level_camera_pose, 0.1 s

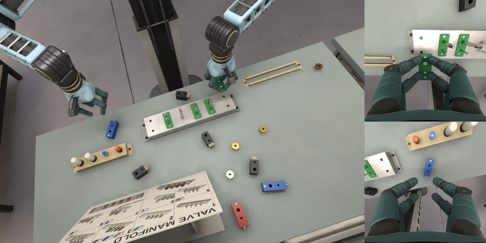R -375 589 356, -1 100 0, -100 -1 -7, 28, tips 18 -22 131, 19 22 131, -19 21 131, -19 -22 131. L 48 639 452, 0 100 0, -96 0 -29, 10, tips 19 13 130, 19 -13 130, -19 -13 130, -19 13 130. Base. Camera 763, -12 89 43, 99 14 0
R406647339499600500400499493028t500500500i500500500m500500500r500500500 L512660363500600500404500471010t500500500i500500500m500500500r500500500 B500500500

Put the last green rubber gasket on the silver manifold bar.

R406647339500600500400499493028t500501500 L496653355500600500404500471000t500497499i500506498m500506498r500494498
